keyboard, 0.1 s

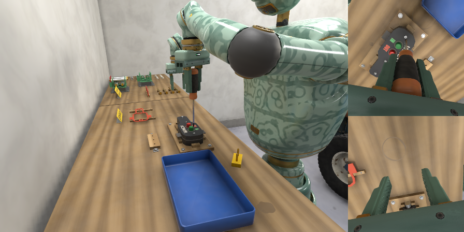R 11 227 1006, 0 100 0, 98 0 22, 50. L 57 153 655, 0 100 -1, -78 0 -63, 29. Base. Camera 375, -2 35 93, 100 5 0

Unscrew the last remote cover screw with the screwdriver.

L> f7 e6 x29
